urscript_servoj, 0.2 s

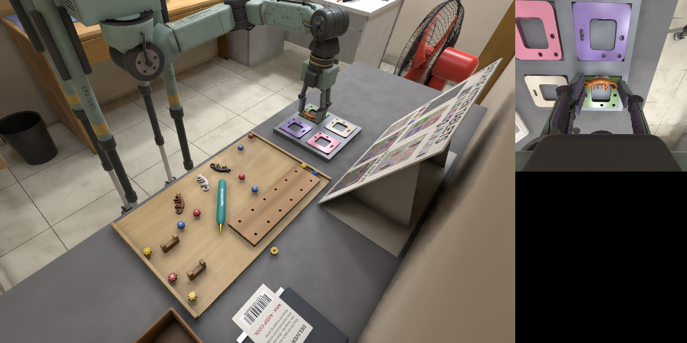R joints -91 97 79 101 -100 -99 74, 606 322 40, 0 0 -100, -100 -9 0, 55. Torso joints 571. Base. Camera 996 -302 520, -48 50 -72, 70 72 3
servoj([-1.5938, 1.7014, 1.3790, 1.7627, -1.7389, -1.7338, 1.2884])
rq_move(139)
set_torso([0.571])
set_base([0.000, 0.000, 0.0000])

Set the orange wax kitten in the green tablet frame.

servoj([-1.5942, 1.6987, 1.3807, 1.7636, -1.7367, -1.7321, 1.2888])
rq_move(155)
